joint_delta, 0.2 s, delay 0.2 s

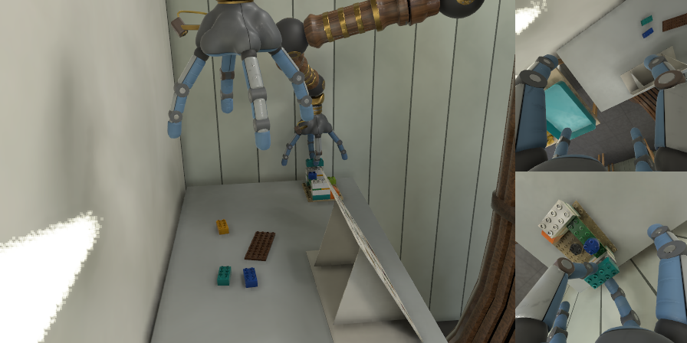R joints 22 80 121 99 107 62 150, 280 -740 108, -1 1 -100, -16 -99 -1, 25, tips 0 -22 178, 115 0 177, 0 23 178, -116 0 177. L joints 32 98 -83 82 97 -98 141, 773 151 551, 0 0 -100, 0 -100 0, 195, tips 0 110 179, 110 0 179, 0 -110 179, -110 0 179. Torso joints 485. Camera 964 912 769, -25 -90 -37, -96 28 -5

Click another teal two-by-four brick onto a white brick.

R498498502501509494497486t500519489i500500500m500472483r500500500
